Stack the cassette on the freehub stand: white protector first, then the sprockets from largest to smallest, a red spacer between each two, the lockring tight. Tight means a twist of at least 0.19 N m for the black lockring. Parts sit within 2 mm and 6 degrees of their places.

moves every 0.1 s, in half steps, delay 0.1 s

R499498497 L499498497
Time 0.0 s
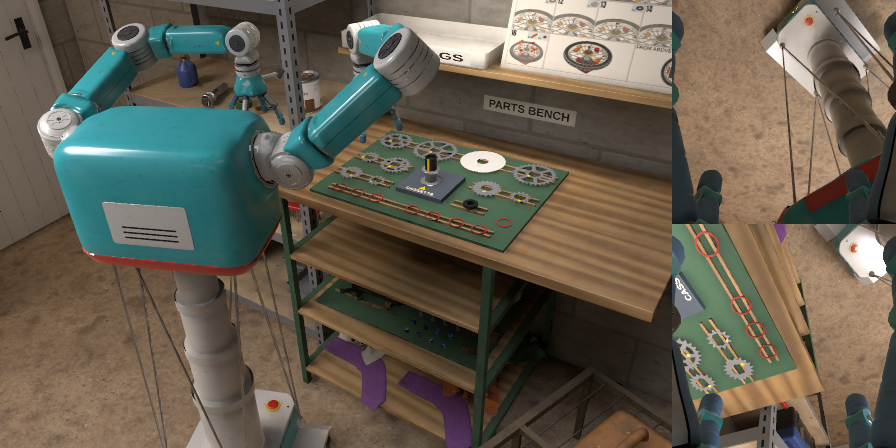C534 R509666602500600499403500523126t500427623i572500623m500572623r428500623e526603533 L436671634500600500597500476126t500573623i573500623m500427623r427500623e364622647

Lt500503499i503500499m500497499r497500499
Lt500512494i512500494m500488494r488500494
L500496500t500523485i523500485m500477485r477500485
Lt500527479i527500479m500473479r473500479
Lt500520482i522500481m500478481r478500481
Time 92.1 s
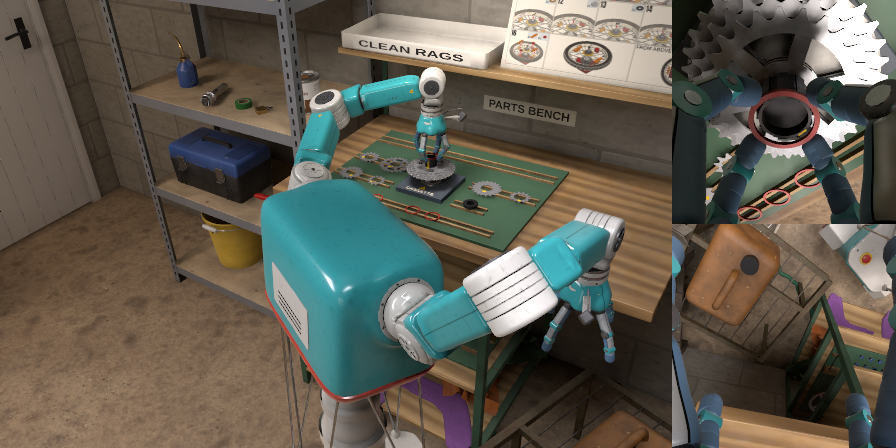C534 R596709462499600500456500590126t500427623i572500623m500572623r428500623e549639410 L553715654500600500581500441038t500526623i526500623m500475623r474500623e483680660

L499522497
L498518499
hold
L500500500
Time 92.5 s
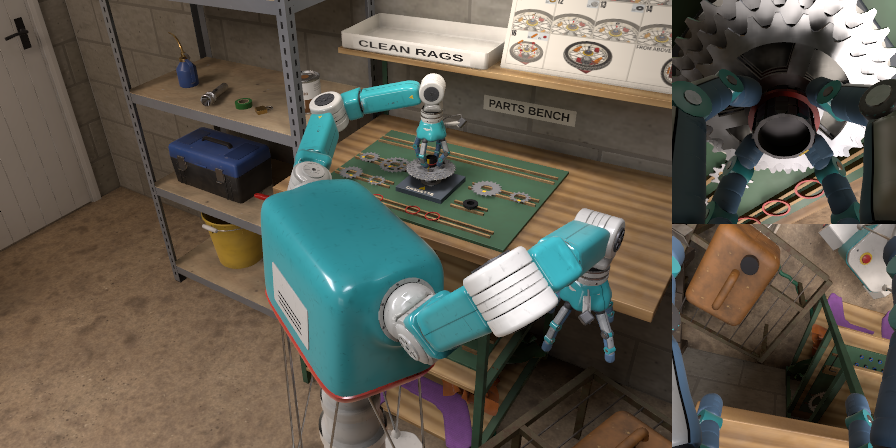C534 R596709462499600500456500590126t500427623i572500623m500572623r428500623e549639410 L553719654499600500581501441038t500526623i526500623m500475623r474500623e482681661

hold
hold
L498496499t500499500i499500500m500501500
L498494499t500499500i500500501m500501500r501500500
L500492500t500502500i502500500m500498500r498500500
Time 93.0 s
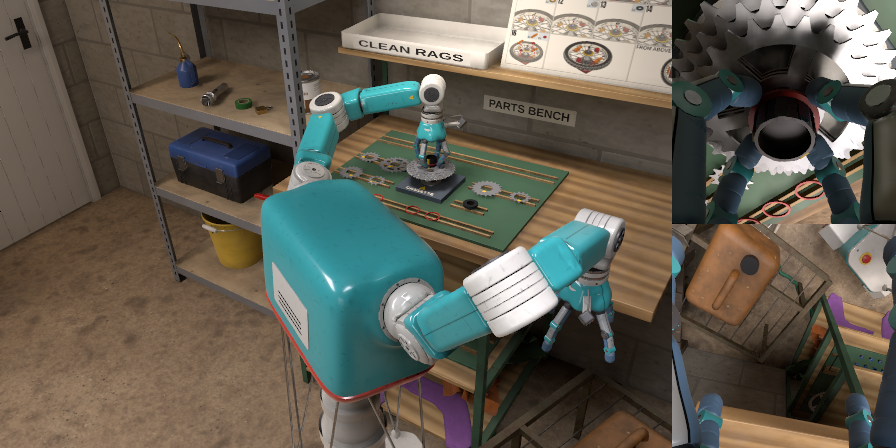C534 R596709462499600500456500590126t500427623i572500623m500572623r428500623e549639410 L553720654499600500581501441038t500526624i526500623m500474623r474500623e482681661

L500490500t500503500i503500500m500497500r497500500
L498480499t500504500i504500500m500496500r495500500
L497468501t500508500i508500500m500492500r492500500
L492452507500504500500t500514500i515500500m500485500r485500500
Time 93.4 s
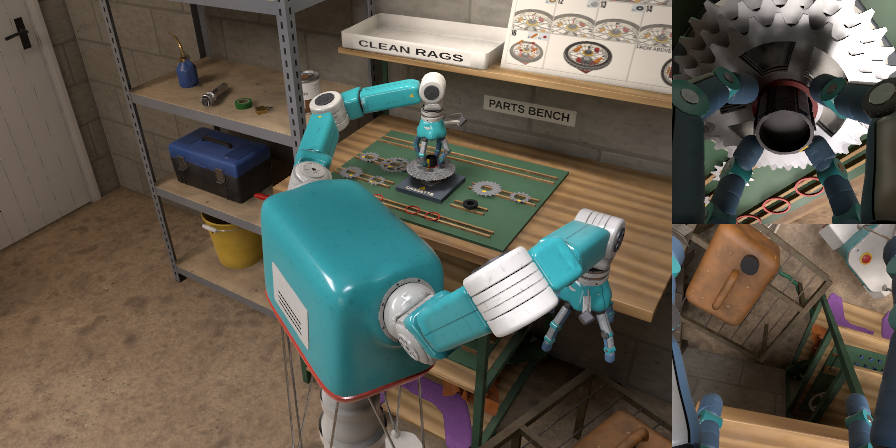C534 R596709462499600500456500590126t500427623i572500623m500572623r428500623e549639410 L553717654500600500581500441044t500529624i529500624m500472624r472500623e483681660

L485446517500510500500t500521499i521500499m500478499r478500500e495474496
L475462534500520500500t500524499i525500499m500474499r475500500e475472497
L464486547498530499500e464484501
L459498553498536499500
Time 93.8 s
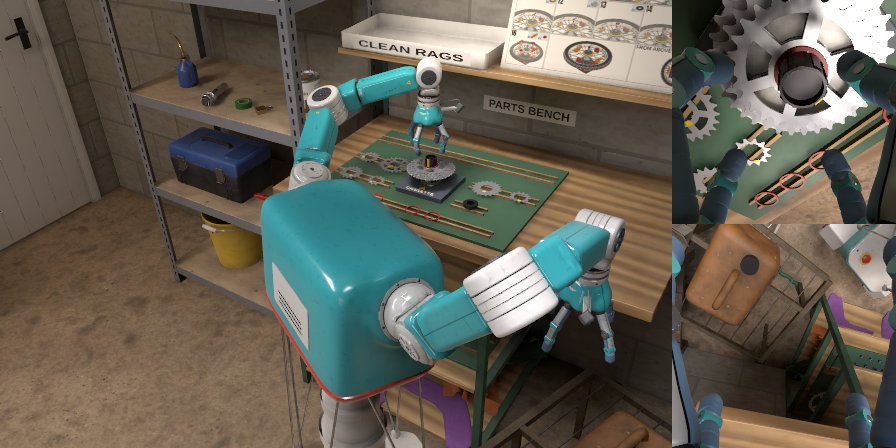C534 R596709462499600500456500590126t500427623i572500623m500572623r428500623e549639410 L550708658500600500576500435085t500550623i549500624m500452624r451500624e481676660

L459500553500536500500t500503500
L460500552501536498500
L459504553501536498500
L458514555500534500500
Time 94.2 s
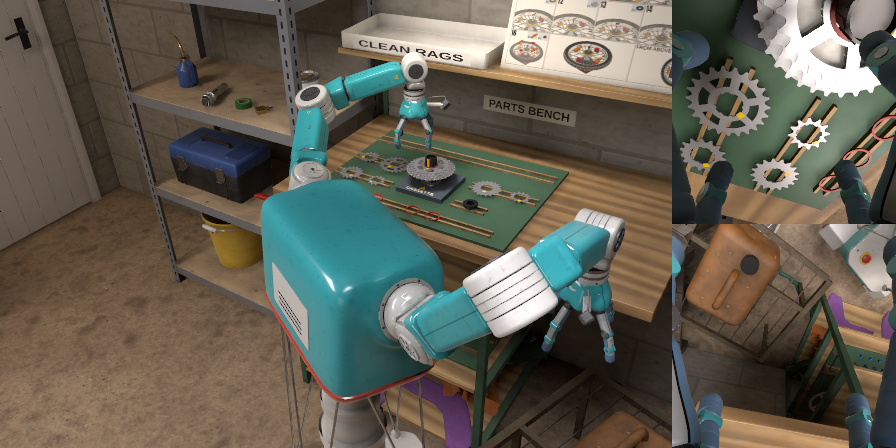C534 R596709462499600500456500590126t500427623i572500623m500572623r428500623e549639410 L542709670500600500556500417106t500560623i559500623m500441623r441500623e472676660

L458526555500534500500
L462540553501534498500
L464552547503534499500
L474568532502530501500
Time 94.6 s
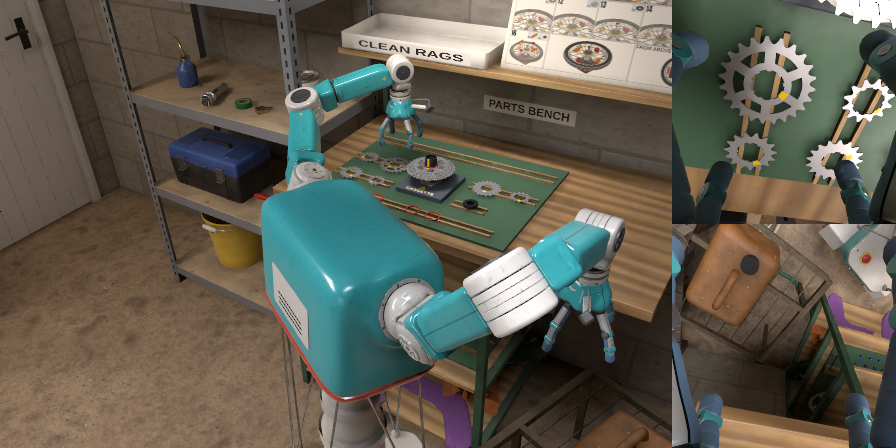C534 R596709462499600500456500590126t500427623i572500623m500572623r428500623e549639410 L533715682501600500533500406106t500560623i559500623m500440623r441500623e465677660

L486578515500524500500
L495568506
L497546501
L498522499
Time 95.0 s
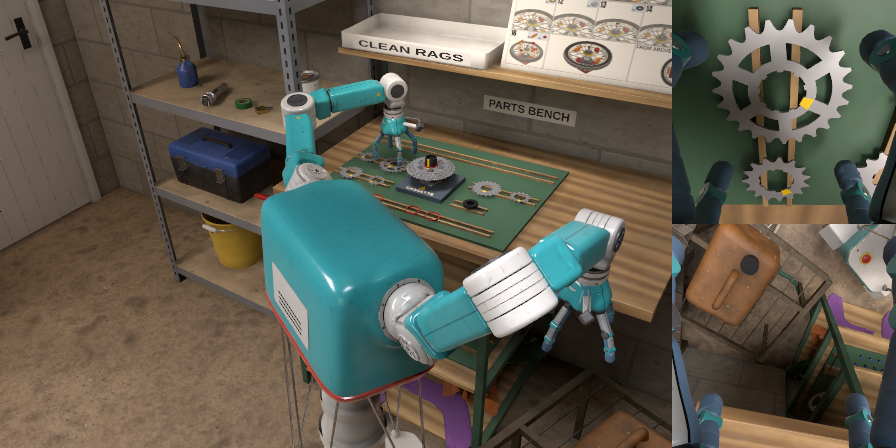C534 R596709462499600500456500590126t500427623i572500623m500572623r428500623e549639410 L529730687501600500516500401106t500560623i560500623m500440623r441500623e461681661

hold
hold
hold
L501508498500502500500
L500518500
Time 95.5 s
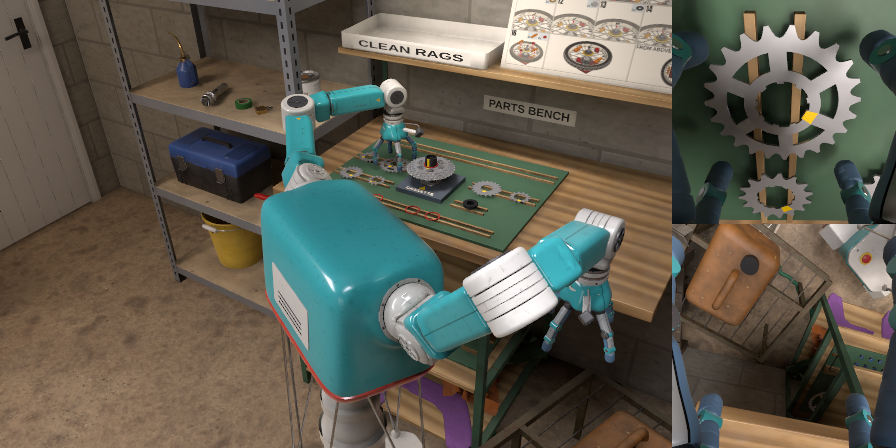C534 R596709462499600500456500590126t500427623i572500623m500572623r428500623e549639410 L529733687501600500516500401106t500560623i560500623m500440623r441500623e461682661

L500522500
L500520500
L500512500
hold
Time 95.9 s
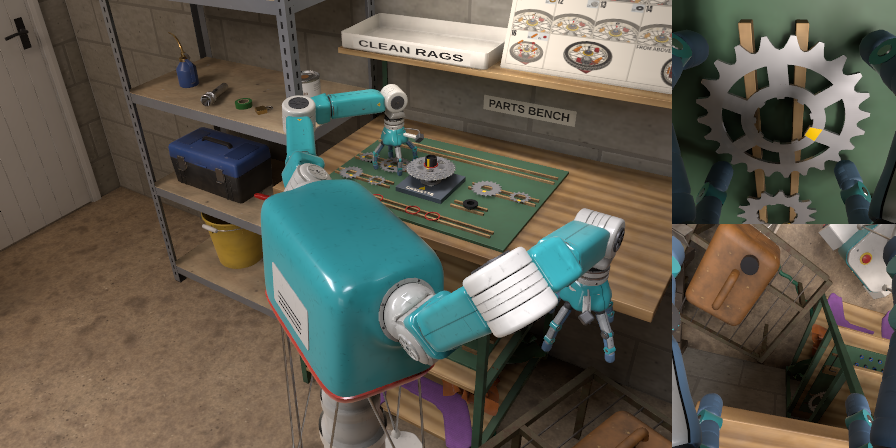C534 R596709462499600500456500590126t500427623i572500623m500572623r428500623e549639410 L530738687501600500516500401106t500560623i560500623m500440623r441500623e461683661

hold
L500498500t500495500i495500500m500505500r504500500
Lt500494500i494500500m500506500r505500500
Lm500506500
Li494500500m500506500r505500500
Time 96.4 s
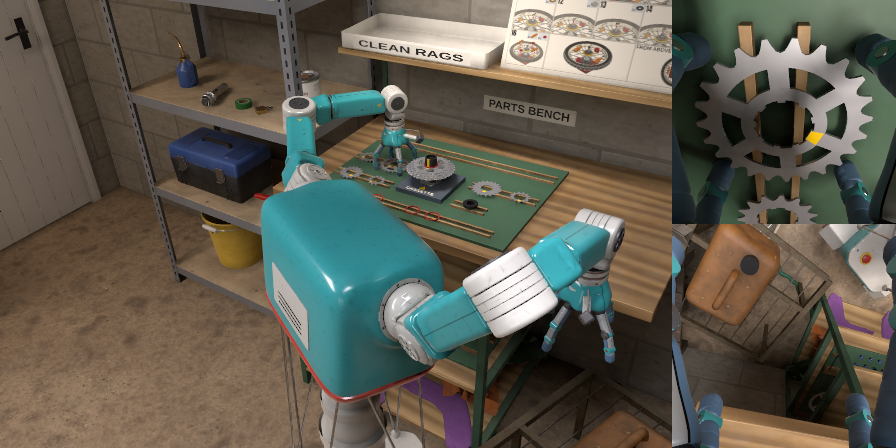C534 R596709462499600500456500590126t500427623i572500623m500572623r428500623e549639410 L530738687501600500516500401099t500556623i557500623m500444623r442500623e461683661

Li494500500m500506500r505500500
Lt500503500i494500500m500501500r506500500
Lt500500501i496500501m500504501r504500501
L498494499t500499500
L498480499i496500501m500504501
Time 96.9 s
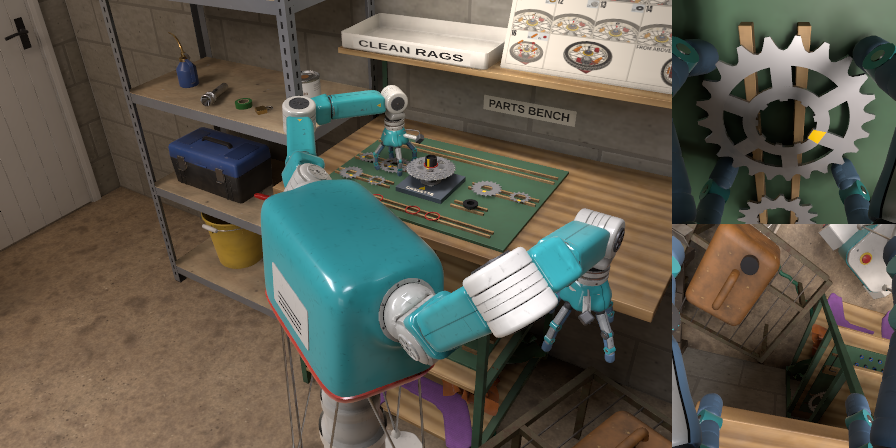C534 R596709462499600500456500590126t500427623i572500623m500572623r428500623e549639410 L530738687501600500516500401096t500556623i554500623m500446623r445500623e461683661

L500458500
L501430498501496498500r504500500
L506410492499492497500
L516402476497486496500
